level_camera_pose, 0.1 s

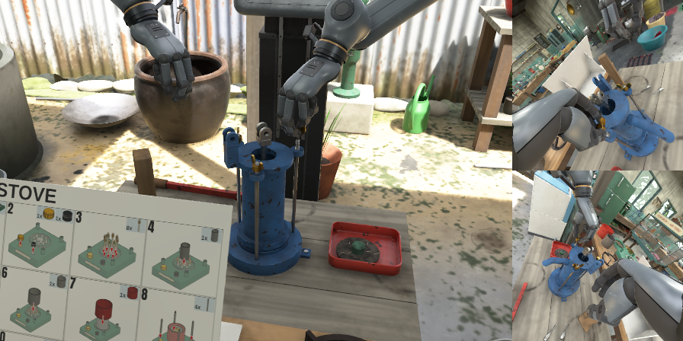R -160 345 886, 1 100 0, 69 0 -72, 23, tips 17 27 124, 25 67 125, 6 67 124, -13 41 66. L 81 399 833, 0 100 -2, 73 1 68, 8, tips 17 -36 123, 25 -62 124, 6 -59 124, -13 -42 57. Base. Camera 685, 0 51 86, 100 0 0
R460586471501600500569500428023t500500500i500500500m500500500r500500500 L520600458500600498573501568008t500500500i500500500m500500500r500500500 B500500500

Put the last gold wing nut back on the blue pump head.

Rm500501500 L521601458501600498573501568000t501483493i499510497m500509496
